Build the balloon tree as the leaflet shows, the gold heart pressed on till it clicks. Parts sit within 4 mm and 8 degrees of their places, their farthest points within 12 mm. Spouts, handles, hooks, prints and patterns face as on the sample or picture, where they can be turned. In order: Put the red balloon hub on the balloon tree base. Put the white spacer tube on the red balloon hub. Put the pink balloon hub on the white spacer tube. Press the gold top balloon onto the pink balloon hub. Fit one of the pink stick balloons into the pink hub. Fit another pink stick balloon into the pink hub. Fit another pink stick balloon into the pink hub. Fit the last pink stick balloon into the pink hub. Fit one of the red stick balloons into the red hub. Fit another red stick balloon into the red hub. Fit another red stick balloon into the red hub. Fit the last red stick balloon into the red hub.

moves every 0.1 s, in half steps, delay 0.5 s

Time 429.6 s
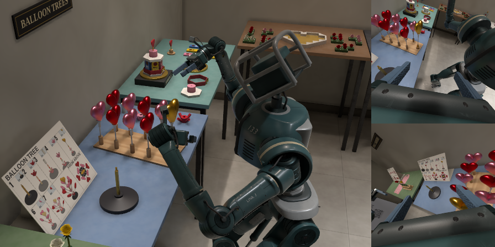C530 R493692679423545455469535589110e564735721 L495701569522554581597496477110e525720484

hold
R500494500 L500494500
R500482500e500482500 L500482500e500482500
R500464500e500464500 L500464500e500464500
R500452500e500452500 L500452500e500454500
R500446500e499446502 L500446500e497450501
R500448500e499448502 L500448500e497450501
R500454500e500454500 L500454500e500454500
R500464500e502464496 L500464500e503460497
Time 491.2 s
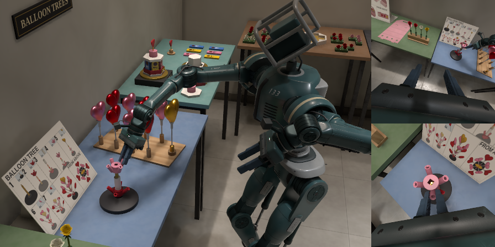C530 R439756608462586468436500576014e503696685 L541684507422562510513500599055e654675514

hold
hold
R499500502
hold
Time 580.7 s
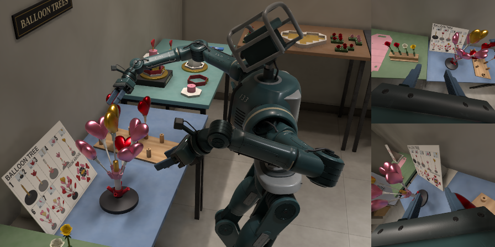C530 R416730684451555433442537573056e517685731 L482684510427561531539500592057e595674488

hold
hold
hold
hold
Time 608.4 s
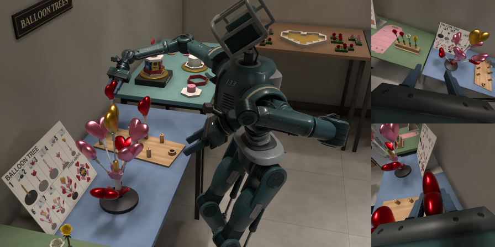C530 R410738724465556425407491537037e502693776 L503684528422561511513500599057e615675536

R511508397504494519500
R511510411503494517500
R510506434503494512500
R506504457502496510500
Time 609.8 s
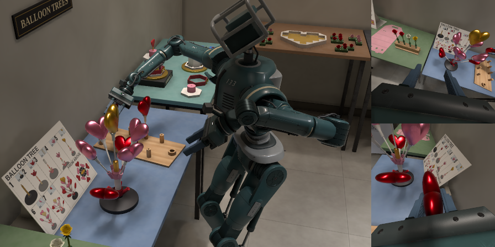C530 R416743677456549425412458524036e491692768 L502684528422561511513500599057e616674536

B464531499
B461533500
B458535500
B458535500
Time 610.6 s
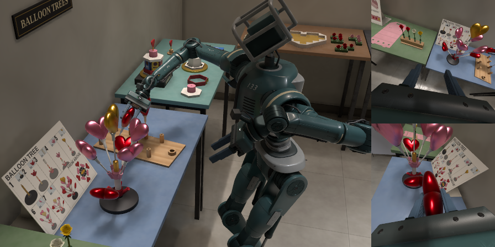C530 R439743667456549425412458524036e514692758 L524684519422562511513500599057e638674526

B478519500
B485513500
B493506500
hold
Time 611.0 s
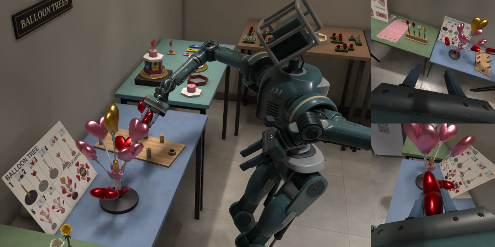C530 R457743659456549425412458524036e535692749 L543684510422561511513500599057e658674517

hold
R502504486501498503500 B500500500
R508504466501498507500
R512508444502496510500
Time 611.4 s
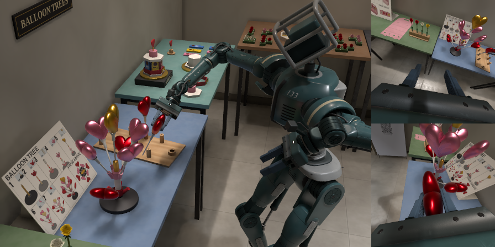C530 R472742653456549425413458525036e547692743 L557684504422561511514500599057e670674511

R513512427504494515500
R518516410505494518500
R520514402504494519500e436428402
R520514402504492519500e443450396
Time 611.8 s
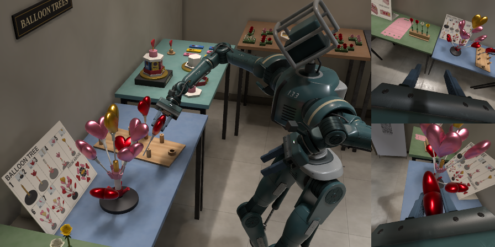C530 R471743653456549425413458524036e547692743 L557684504422562511514500599057e671674511

R521516404504492519500e455480405
R522510402506494520500e462498413
R522508400506494520500e469512423
R522504402504492519500e474518425
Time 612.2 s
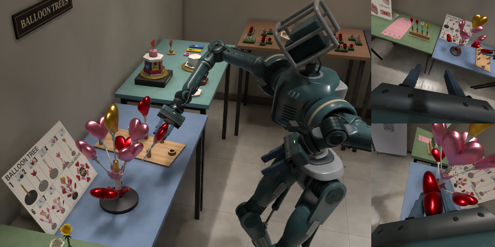C530 R475746637454546424417449520036e538684732 L558684504422562511514500599057e671674511

R517506413503494517500e480528436
R504508436504496515500e486534457
R495514458504496511500e491540476
R486516483e495534491
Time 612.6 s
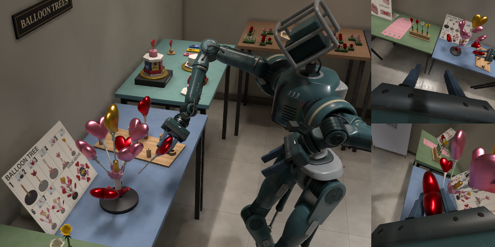C530 R479748616451542424424436513036e528678712 L558684504422562511513500599057e671674511

R483516499499500502500e498522499
R489512506
R494506504
hold
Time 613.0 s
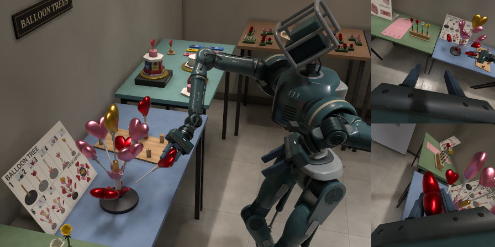C530 R482750598449539423433426508036e523683698 L558684504422561511513500599057e671675511

R497500501
hold
hold
hold
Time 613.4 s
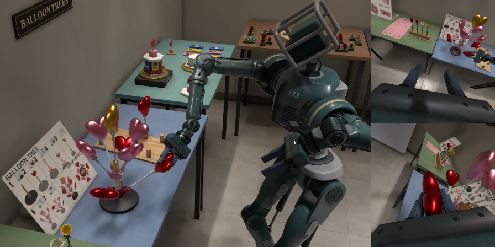C530 R479753596449538423435425507036e522688697 L558684504422561511514500599057e671674511

R494506499
R485514500
R482518501
R482516501
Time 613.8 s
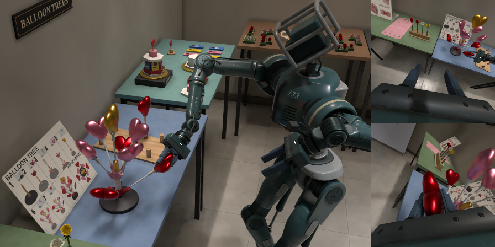C530 R479753596449538423435425507036e522688697 L558684504422561511514500599057e671674511

R481518503
R479520502
R479522502
R481518503
R491510500
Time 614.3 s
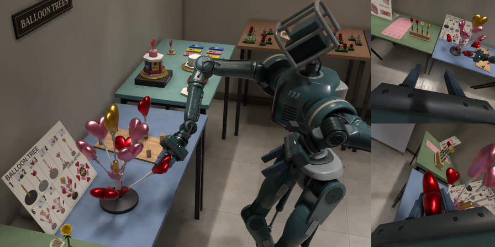C530 R476755596449538423435425507036e522691697 L558684504422561511514500599057e671674511

hold
hold
R499500502502500501521
hold
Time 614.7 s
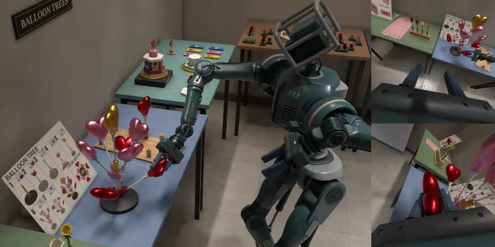C530 R473759597449537423435425507036e522697697 L558684504422561511514500599057e671674511

hold
hold
hold
hold
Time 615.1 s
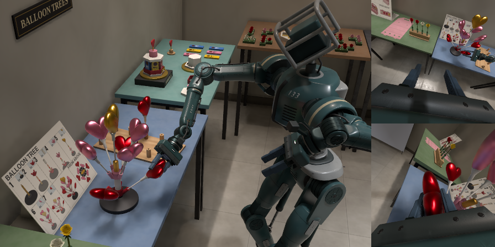C530 R471761597449537423435425507036e523699697 L558684504422561511514500599057e671674511

hold
hold
R509494510
R516488523
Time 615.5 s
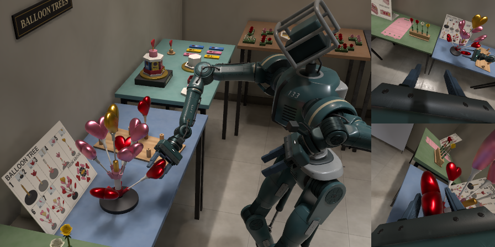C530 R471761597449538423435424506057e523698697 L558684504422561511514500599057e671674511

R524482539
R531476549498500499500
R529468552498500495500
R526460555498498490500
R519448561496496481500
R512436567494494473500
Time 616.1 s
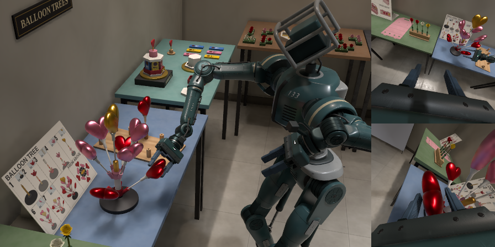C530 R473759599448538423435424506057e523696699 L558684504422561511514500599057e671674511

R508428567493492471500
R508428567493492471500
R509428569492492468500
R509426569492492468500
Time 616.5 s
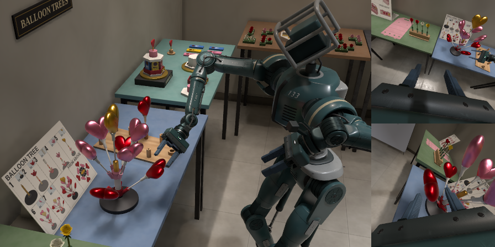C530 R478754609449538423433426507057e526690711 L558684504422561511514500599057e671674511

R508426571492494468500
R507428569494494469500
R507428569494492469500
R509426569492492468500
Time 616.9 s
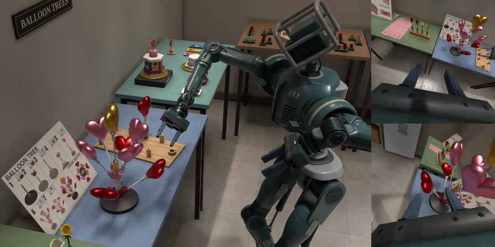C530 R481739624462544418419442507057e535682728 L558684504422561511514500599057e671675511

R509424569492494468500
R509426568494494469500e520484513
R507432562493492471500
R506440555493494475500
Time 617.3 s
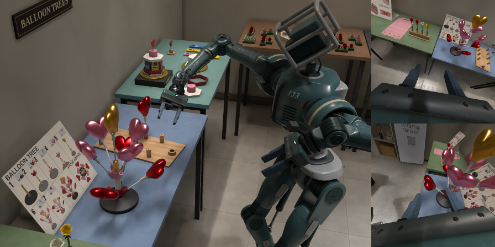C530 R483723639477546414407463505057e545679740 L558684504422561511514500599057e671675511

R504456541496496481500
R504470526497496488500
R501486512
R499496502501500498500
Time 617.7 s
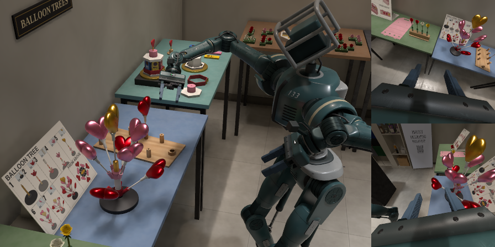C530 R485707654492545411401485502057e551677745 L558684504422561511514500599057e671674511

hold
hold
hold
hold
